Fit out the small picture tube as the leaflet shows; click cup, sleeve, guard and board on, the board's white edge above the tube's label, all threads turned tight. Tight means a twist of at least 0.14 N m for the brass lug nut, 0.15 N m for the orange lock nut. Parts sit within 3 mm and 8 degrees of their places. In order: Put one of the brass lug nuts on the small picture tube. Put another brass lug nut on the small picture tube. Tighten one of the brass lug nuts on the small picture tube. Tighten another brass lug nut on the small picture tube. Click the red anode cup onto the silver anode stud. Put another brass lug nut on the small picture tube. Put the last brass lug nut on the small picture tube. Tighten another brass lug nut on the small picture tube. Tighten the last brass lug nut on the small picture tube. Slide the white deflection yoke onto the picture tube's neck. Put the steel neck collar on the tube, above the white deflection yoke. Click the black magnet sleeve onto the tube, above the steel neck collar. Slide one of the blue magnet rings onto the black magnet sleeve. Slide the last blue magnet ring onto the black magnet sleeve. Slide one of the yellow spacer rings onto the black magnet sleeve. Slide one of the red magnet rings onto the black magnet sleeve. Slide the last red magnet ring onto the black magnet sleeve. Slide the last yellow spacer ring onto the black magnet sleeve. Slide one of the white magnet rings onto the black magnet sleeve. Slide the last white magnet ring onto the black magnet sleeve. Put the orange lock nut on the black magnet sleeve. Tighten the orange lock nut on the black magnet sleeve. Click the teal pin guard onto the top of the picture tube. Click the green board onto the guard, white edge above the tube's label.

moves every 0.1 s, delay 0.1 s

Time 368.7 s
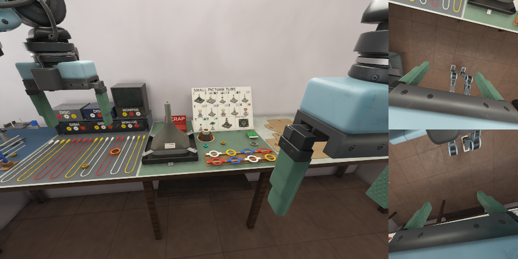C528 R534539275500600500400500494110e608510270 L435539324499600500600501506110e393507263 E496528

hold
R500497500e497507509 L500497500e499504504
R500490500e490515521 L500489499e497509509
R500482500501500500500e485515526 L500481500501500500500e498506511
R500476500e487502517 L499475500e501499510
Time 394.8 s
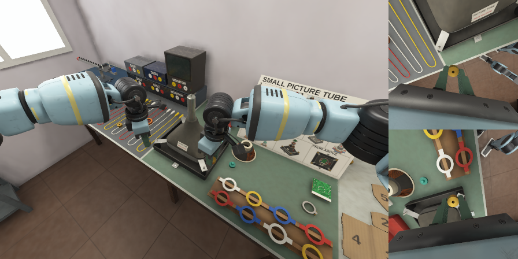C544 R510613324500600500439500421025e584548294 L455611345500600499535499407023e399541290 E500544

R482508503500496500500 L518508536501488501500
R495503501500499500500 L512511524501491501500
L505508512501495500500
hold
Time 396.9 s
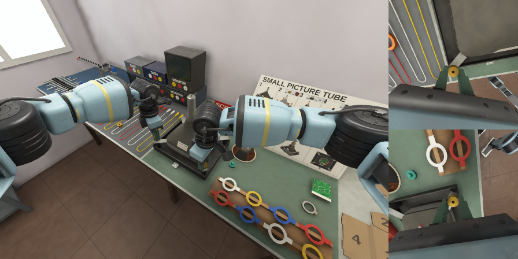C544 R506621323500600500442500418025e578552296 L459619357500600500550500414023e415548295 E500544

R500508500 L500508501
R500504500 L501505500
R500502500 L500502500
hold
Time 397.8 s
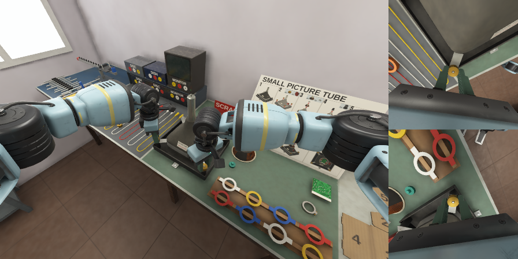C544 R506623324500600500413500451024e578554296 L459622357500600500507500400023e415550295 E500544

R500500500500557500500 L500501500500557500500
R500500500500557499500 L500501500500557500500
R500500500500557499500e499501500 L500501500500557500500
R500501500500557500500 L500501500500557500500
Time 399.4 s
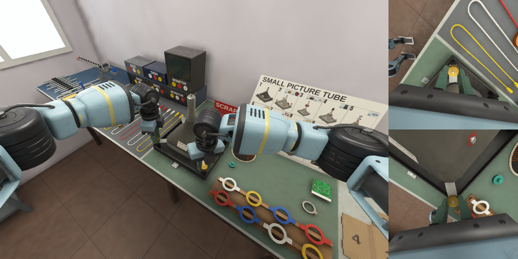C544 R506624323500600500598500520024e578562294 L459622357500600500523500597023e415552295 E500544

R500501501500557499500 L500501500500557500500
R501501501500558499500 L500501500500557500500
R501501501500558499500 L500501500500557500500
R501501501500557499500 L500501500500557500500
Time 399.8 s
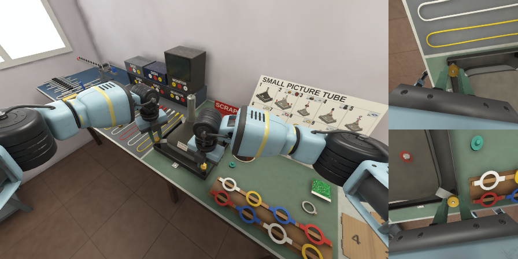C544 R506624323500600500578500438024e578566293 L459622357500600500589500546023e415552295 E500544

R501501501500557499500 L500501500500557500500
R501501501500553499510e499505499 L500501500500553500510
R501501501500532499508 L500501500500532500500
R501501501500505500500 L500501500500505500500
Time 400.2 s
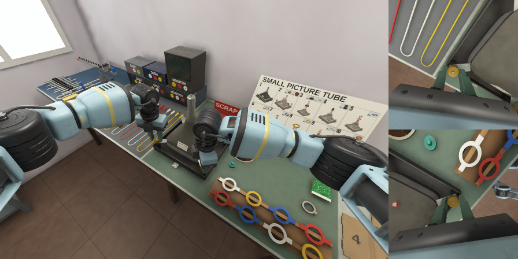C544 R506624323500600500511500401034e578569292 L459623357500600500595500470033e415553295 E500544

R500499500500476500500 L500499500500477500500
R500499500500455500500 L500499500500456500500
R500500500500447500500 L500500500500447500500e501496501
R500501500500445500500 L500500501500445500500
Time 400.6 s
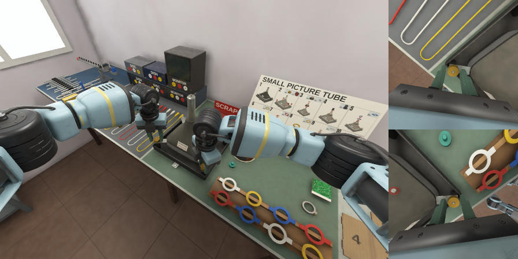C544 R507624324500600500551500414032e578567293 L459623357500600500599500511033e415553295 E500544

R500500500500445500500 L500499501500444500500
R500500500500445500500 L500500500500445500500
R499500499500445501500 L500501499500445500500
R500500500500445501500 L500500500500445500500
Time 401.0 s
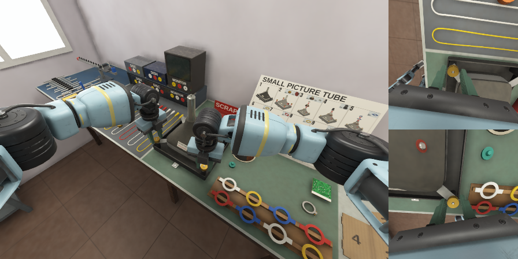C544 R507624323500600500598500480032e578564293 L459622357500600500559500581033e415552295 E500544

R500500500500445500500 L500500500500445500500
R500500500500445500500 L500500500500445500500
R499500500500445500500 L500500500500445500500
R500500500500445500500e500491502 L500500500500445500500
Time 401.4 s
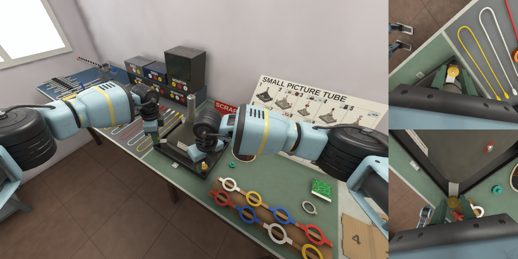C544 R507624323500600500581500559032e578562294 L459622357500600500480500598033e415552295 E500544

R500500500500445500500 L500500500500445500500
R500499500500445501500 L500500500500445500500e500496500
R500500500500445500500 L500500500500445500500
R500500500500445500500 L500500500500445501500
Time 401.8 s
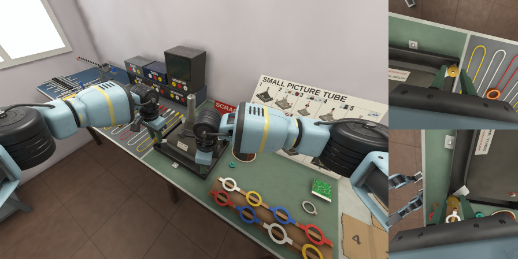C544 R507624324500600500511500599032e578559295 L459622357500600500414500551033e415551295 E500544

R500500500500445500500 L500500500500445500500
R500500500500445500500 L500500500500445500500
R500500500499445500500 L500500500500445500500
R500500500499445500500 L501500500500445500500
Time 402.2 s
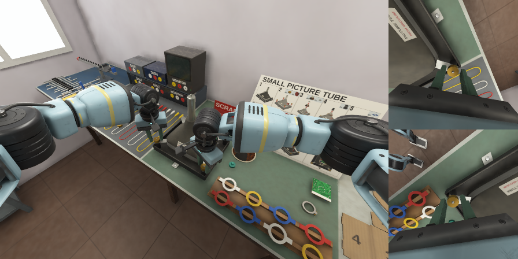C544 R507624323500600500434500575032e578557295 L459623357500600500404500470033e415551295 E500544

R500500500500446501500 L500500500500446500500
R500500499500445501500 L500500500500446500500
R500500500500445500500 L500500500500445500500e501495501
R500500500500445500500 L500500500500445500500
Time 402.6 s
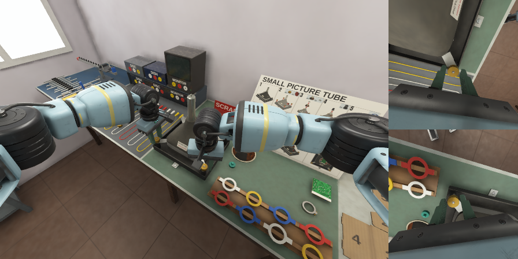C544 R507624323500600500400500502032e578556295 L459623357500600500457500410033e415551295 E500544

R500500500500445500500e499494501 L500500500500445500500
R500500500500447500500 L500500500500447500500
R500500500500459500500 L500500500500459500500
R500500500500473500484 L500500500500473500483
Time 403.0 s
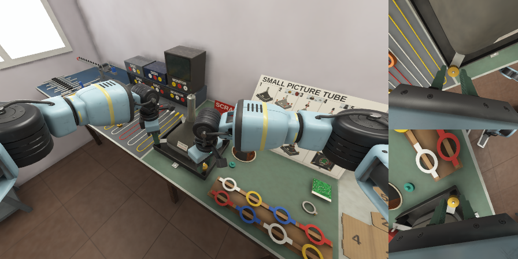C544 R507624323500600500429500430032e577554296 L459622357500600500534500406033e415549295 E500544

R500500500500487500500 L500500500500486500500
hold
hold
hold
hold
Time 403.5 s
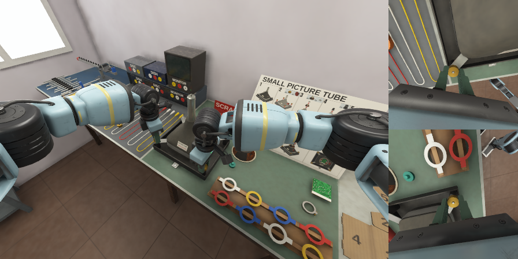C544 R507624323500600500442500419025e577554296 L459622357500600500550500414023e415549295 E500544

R500500500500524500500 L500500500500525500504
R500500500500548500500 L500500500500549500500
R500500500500556500500 L500500500500556500500
R500500500500556500500 L500500500500556500500
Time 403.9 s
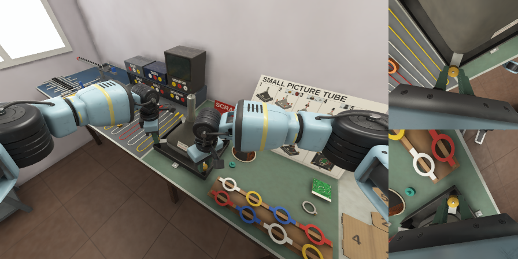C544 R507624323500600500412500453025e578554295 L459622357500600500506500400023e415550295 E500544

R500500500500557500500e500501500 L500500500500557500500
R500500500500557500500 L500500500500557500500
R500500500500557500500 L500500500500557500500
R500500500500557499500 L500500500500557500500
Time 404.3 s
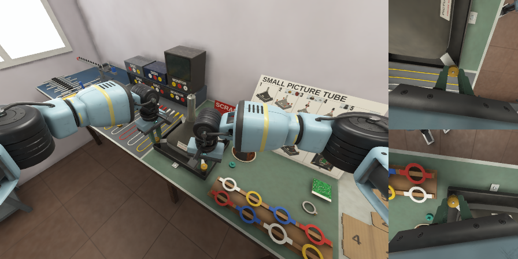C544 R507624323500600500407500536025e578555295 L459622357500600500428500430023e415550295 E500544

R500500500500557499500 L500500500500557500500
R500500500500557500500 L500500500500557500500
R500500500500557500500 L500500500500557500500
R500500500500557500500 L500500500500557500500
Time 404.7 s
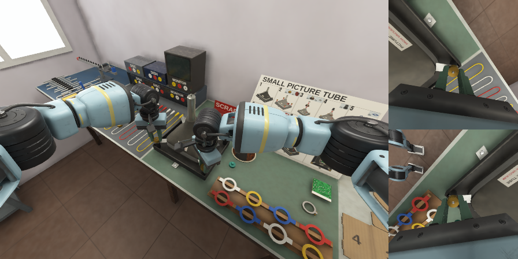C544 R507624323500600500467500594024e578558295 L459622357500600500400500509023e415551295 E500544

R500500500500557500500 L500500500500557500500
R500500500499557500500e499502500 L500500500500557500500e500497500
R500500500499557500500 L500500500500557500500
R500500501500557499500 L500500500500558500500
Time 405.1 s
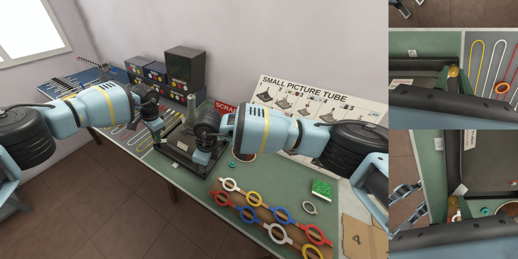C544 R506624323500600500550500587025e578560294 L459622357500600500442500581023e415551295 E500544

R501500501500557499500 L500500500500557500500
R501500501500557500500 L500500500500557500500
R501500501500557500500 L500500500500557500500
R501500501500557500500 L500500500500557500500
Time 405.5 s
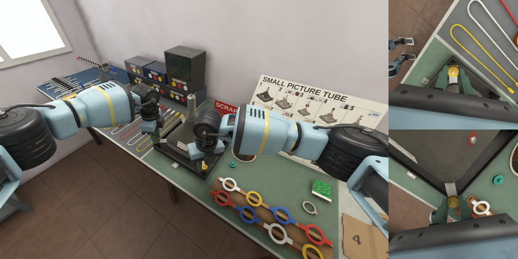C544 R507624323500600500598500519024e578562294 L459622357500600500524500597023e415552295 E500544

R501500501500557500500 L500500500500557500500
R501500501500557499500 L500500500500557500500
R501500501500557499500 L500500500500557500500
R501500501500557500500e499504499 L500500500500557500500
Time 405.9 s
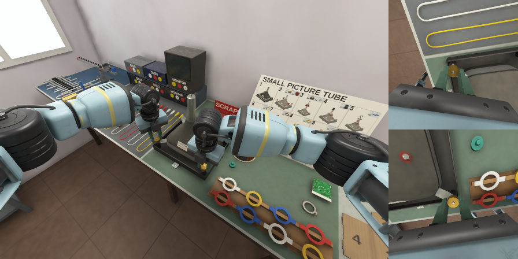C544 R506624323500600500579500438025e578565293 L459622357500600500589500545023e415552295 E500544

R501500501500557499500 L500500500500557500500
R501500501500553499510 L500500500500553500510
R501500501500532500508 L500500500500532500500
R501500500500505500500 L500500500500505500500
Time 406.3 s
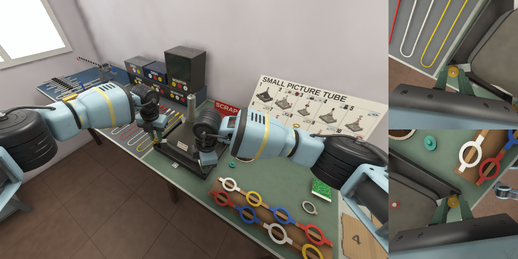C544 R507624323500600500511500401034e578568292 L459623357500600500595500468031e415553295 E500544

R500501500500477500500 L500500500500476500500
R499500500500456500500 L500500500500455500500e501496501
R500500500500446500500 L500500500500447500500
R500500499500445500500 L500500500500446500500
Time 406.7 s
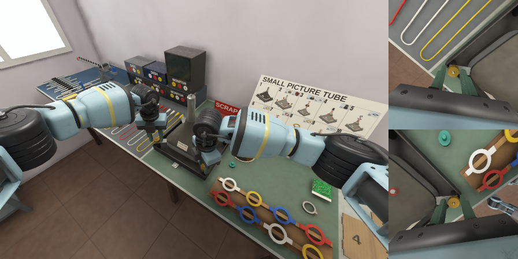C544 R507624323500600500551500414033e578567293 L459623357500600500599500510033e415552295 E500544

R500500500500445500500 L500500500500445500500
R499500500500445500500 L500500500500445500500
R500500500500445500500 L500500500500445500500
R500500500500445500500 L500500500500445500500
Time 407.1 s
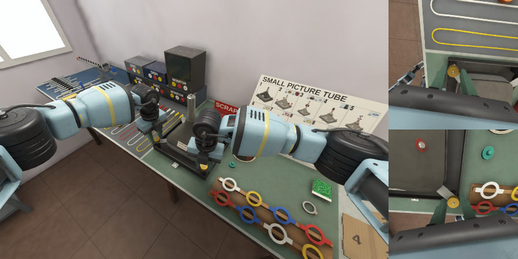C544 R506624323500600500598500480033e578564293 L459623357500600500560500580033e415552295 E500544

R500500500500445500500 L501500500501445500500
R500500500500445501500e500491502 L501500500501445500500
R500499500500445501500 L500500500500445499500
R500500500500445500500 L499500500500445499500
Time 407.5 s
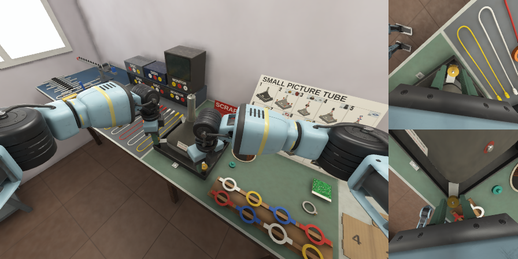C544 R507624324500600500581500559033e578561294 L459623357500600500481500598033e415552295 E500544

R500500500500445500500 L500500500500445500500
R500500500500445500500 L500500500500445500500e501496501
R500500500500445500500 L500500500500445500500
R500500500500445500500 L500500500500445500500
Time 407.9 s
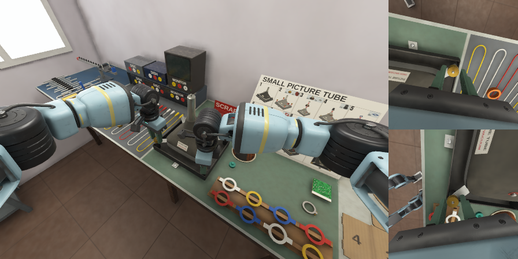C544 R507624323500600500511500599033e578559295 L459623357500600500415500552033e415551295 E500544

R500500500500445500500 L500499500500445500500
R500500500500445500500 L500499500500445500500
R500500500500445500500 L500500500500445500500
R500500500499446500500 L500500500500445500500
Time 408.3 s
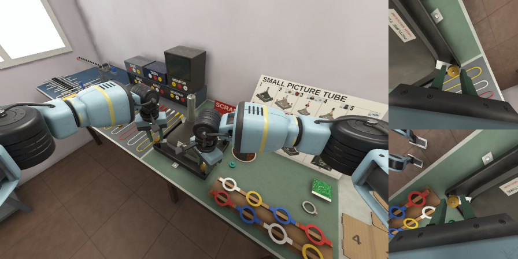C544 R507624323500600501434500575033e578557295 L459623357500600500404500472033e415551295 E500544

R500500500499445500500 L500500500500445500500
R500500500500445501500 L500500500500445500500
R500500500500445501500e500493501 L500500500500445500500
R500499500500445500500 L500500500500445500500e502496501
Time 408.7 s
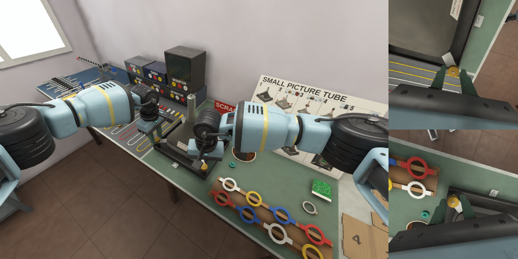C544 R507624323500600500400500502033e578556295 L459623357500600500456500410033e415551295 E500544

R499499500500445500500 L500500500500445500500
R500500500500448500500 L500500500500448500500
R500501500500459500500 L500501499500459500500
R500500500500472500484 L500500500500472500483
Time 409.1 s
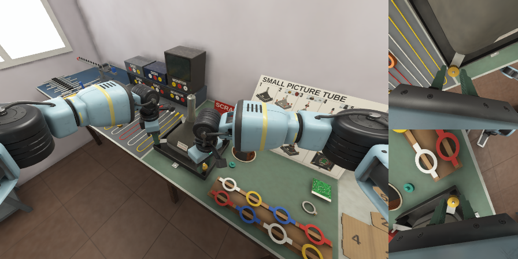C544 R507624324500600500428500431033e577554296 L459623357500600500533500406033e415550295 E500544

R500500500500486500500 L500500500500486500500
L500500500500497500500
L500500500
R500500500500501500500
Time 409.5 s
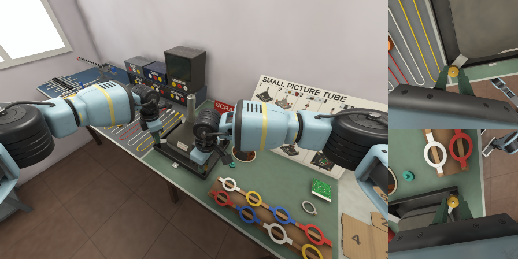C544 R507624324500600500442500419025e577554296 L459623357500600500549500413023e415550295 E500544

hold
L500500500500500500504
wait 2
R500500500500524500500 L500500500500524500500
R500500500500548500500 L500500500500548500500
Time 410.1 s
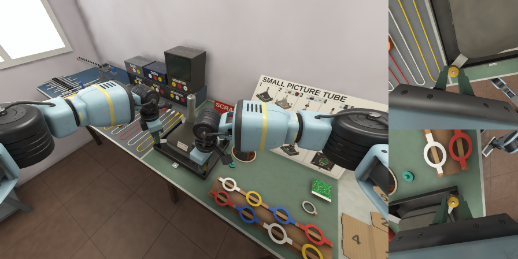C544 R507624323500600500441500419025e577554296 L459623357500600500549500413023e415550295 E500544

R500500500500556500500 L500500500500556500500
R500500500500557500500 L500500500500557500500
R500500500500557500500 L500500500500557500500
R500500500500557500500 L500500500500557500500
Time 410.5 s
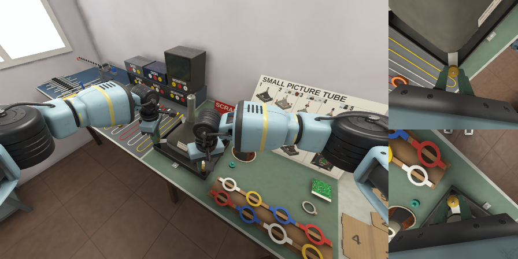C544 R507624323500600500401500484025e578555295 L459623357500600500473500404023e415551295 E500544

R500500500500557500500e500501500 L500500500500557500500
R500500500500557499500 L500500500500557500500
R500500500500557499500 L500500500500557501500
R500500500500557500500 L500500500500557501500
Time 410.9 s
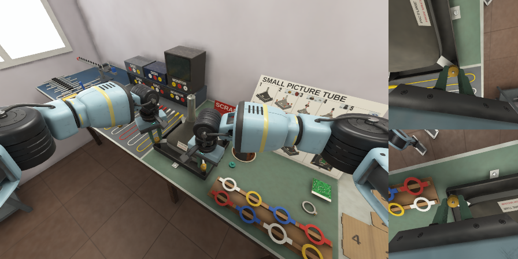C544 R507624323500600500423500564025e578556295 L459623357500600500410500457023e415551295 E500544

R500500500500557500500 L500500500500557500500
R500500500500557500500 L500500500500557500500e501497501
R500500500500557500500 L500500500500557500500
R500500500500557500500 L500500500500557500500
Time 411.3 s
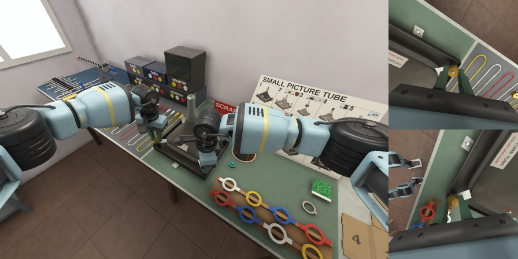C544 R507624323500600500499500600025e578559295 L459623357500600500409500541023e415551295 E500544

R500500501500557500500e499502500 L500500500500557500500
R500500501500557500500 L500500500500557500500
R500500501500557500500 L500500500500556500500
R500500501500557500500 L500500500500557501500
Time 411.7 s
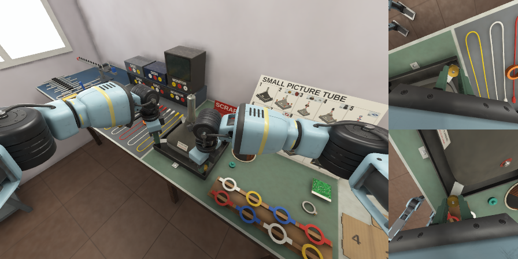C544 R507624323500600500575500566025e578561294 L459623357500600500471500596023e415552295 E500544

R500500501500557500500 L500500500500557500500
R500500501500557500500 L500500500500557500500
R500500501500557500500 L500500500500557500500
R501500501500557500500 L500500500500557500500
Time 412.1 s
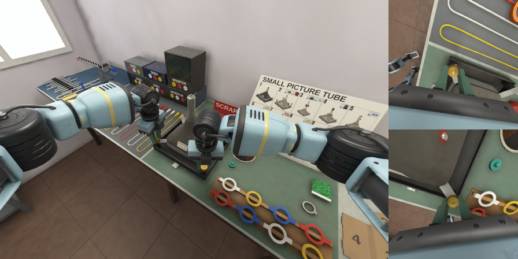C544 R506624323500600500599500487025e578564294 L459623357500600500554500584023e415552295 E500544

R501500501500558500500 L500500500500557500500
R501501501500558500500e499505499 L500500500500557500500
R501501501500557500500 L500500500500557500500
R501501501500553500510 L500500500500553500510
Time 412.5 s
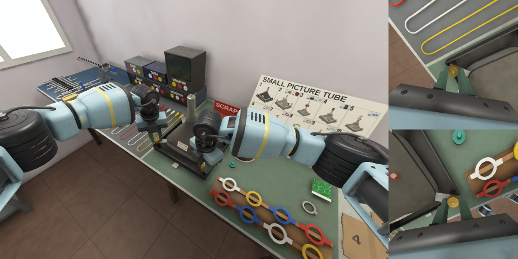C544 R506624323500600500554500416025e578567293 L459623357500600500599500515023e415553295 E500544

R501501501500532500508 L500500500500531500500
R501500501499505500500 L500500500500505500500
R500500500500475500500 L500500500500476500500
R500500500500454500500 L500500500500454500500e501496501
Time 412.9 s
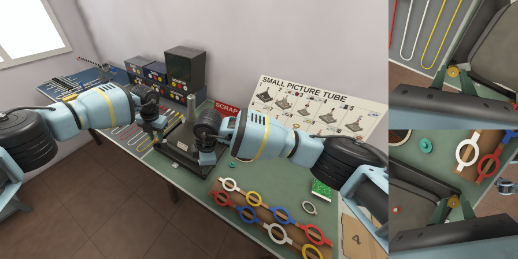C544 R507625324500600500510500401033e578569292 L459623357500600500595500469033e415553295 E500544

R500500499500445500500 L500500500500445500500
R500500500500443500500 L500500500500443500500
R500500500500443500500 L500501500500443500500
R499500500500443501500 L500500500500443500500
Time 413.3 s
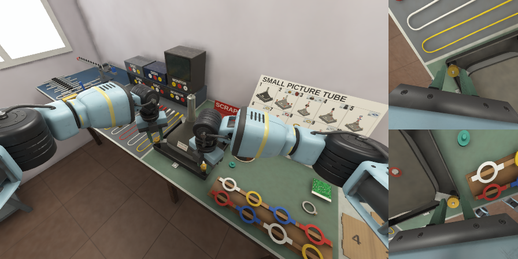C544 R507625323500600500577500436033e578566293 L459623357500600500590500543033e415552295 E500544

R500500500500443501500 L500500500500443500500
R500499500500444500500 L500500500500443500500
R500500500500444500500 L500500500500444500500
R500500500500443500500e500491502 L500500500500443500500
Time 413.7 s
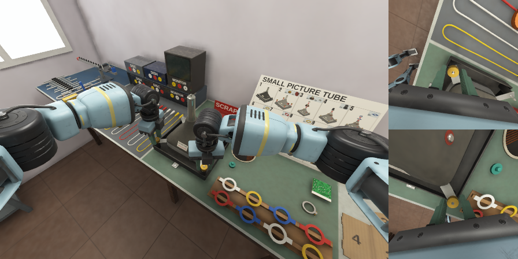C544 R507624323500600500599500515033e578563294 L459623357500600500526500596033e415552295 E500544

R500500500500443500500 L500500500500443500500
R499500500500443501500 L501500500501444500500
R500500500500443501500 L501500500501443500500e500496500
R501500500500444500500 L500500500500443500500
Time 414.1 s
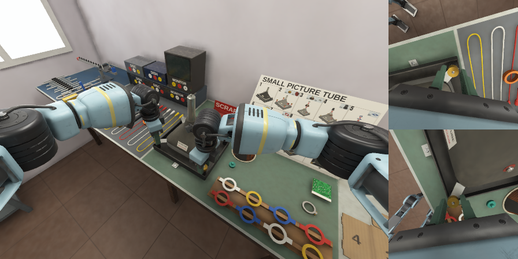C544 R506625323500600500552500585033e578560294 L459623357500600500444500583033e415552295 E500544

R500500500500443500500 L500499500500443500500
R500501500500443500500 L500501499500444500500
R500499500500443500500 L499500500500443500500
R500499499500446500500 L499500500500445500500
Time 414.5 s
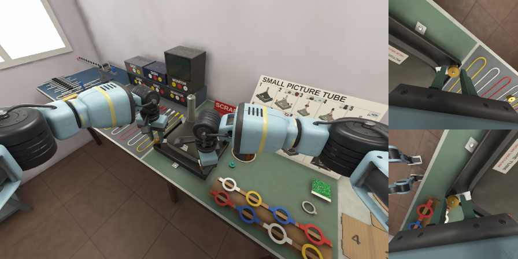C544 R507625324500600500470500595033e578558295 L459623357500600500401500512033e415552295 E500544

R500500500500458501500 L500500500500458500500
R500501500500472500484 L500500500500473500483
R500500500500486500500 L500500500500486500500
L500500500500496500500
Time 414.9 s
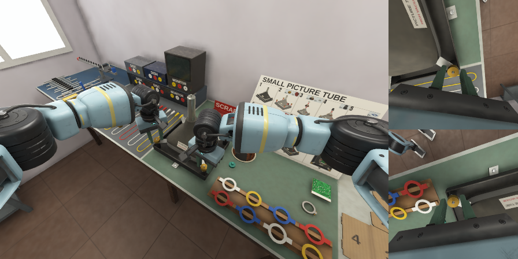C544 R507625324500600500419500559027e578557295 L459623357500600500413500451033e415552295 E500544

hold
R500500500500501500500
hold
L500500500500501500504
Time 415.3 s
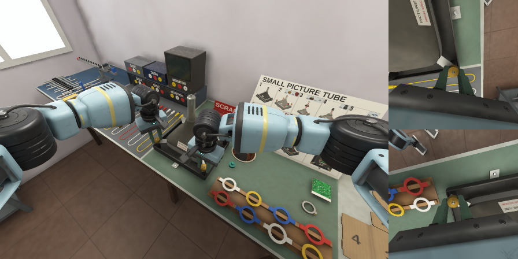C544 R507625324500600500417500556025e578557295 L459623357500600500415500448023e415552295 E500544

hold
L500500500500500500500
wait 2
R500500500500524500500 L500500500500524500500
R500500500500548500500e500501500 L500500500500547500500
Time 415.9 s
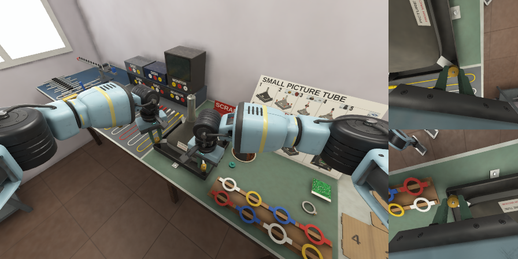C544 R507625324500600500417500556025e578557295 L459623357500600500415500448023e415552295 E500544

R500500500500556500500 L500500500500556500500
R500500500500556500500 L500500500500557500500
R500500500500556500500 L500500500500556500500e500497500
R500500500500557500500 L500500500500556500500
